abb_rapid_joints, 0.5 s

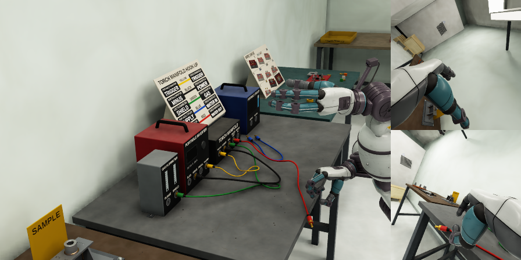R joints 32 38 -61 121 -33 -37 80, 556 58 48, 51 45 -73, 71 25 66, 14, tips 24 34 133, 26 83 135, 9 54 93. L joints 45 -3 20 133 -2 -66 80, 693 376 548, 95 -31 10, -31 -95 -2, 119, tips 21 14 152, 30 -130 154, 6 -130 154. Torso joints 537. Base. Camera 771 1508 881, 13 -92 -36, -99 -12 -4
T_ROB_R: MoveAbsJ [32.1,38.4,-61.4,120.9,-32.8,-37.2,80.4], vmax, fine, tool0;
T_ROB_R: g_MoveTo 14.3;
T_ROB_R: Set_thumb [23.7,33.7,133.2];
T_ROB_R: Set_index [25.8,82.7,135.2];
T_ROB_R: Set_middle [8.9,54.0,92.8];
T_ROB_L: MoveAbsJ [45.0,-3.4,20.5,132.5,-1.8,-65.5,79.8], vmax, fine, tool0;
T_ROB_L: g_MoveTo 119.0;
T_ROB_L: Set_thumb [21.4,13.6,151.9];
T_ROB_L: Set_index [29.9,-129.6,153.6];
T_ROB_L: Set_middle [5.8,-130.1,154.5];
Set_torso [537.3];
Set_base [0.0,0.0,0.0];

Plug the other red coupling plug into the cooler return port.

T_ROB_R: MoveAbsJ [32.0,32.8,-62.1,113.4,-36.9,-34.1,81.1], vmax, fine, tool0;
T_ROB_R: g_MoveTo 14.4;
T_ROB_R: Set_thumb [23.8,33.5,133.4];
T_ROB_R: Set_index [25.8,82.8,135.1];
T_ROB_R: Set_middle [8.9,54.0,92.9];
T_ROB_L: MoveAbsJ [45.1,-3.4,20.4,132.6,-1.8,-65.6,79.8], vmax, fine, tool0;
T_ROB_L: Set_thumb [21.4,13.5,151.9];
T_ROB_L: Set_index [30.0,-129.5,153.6];
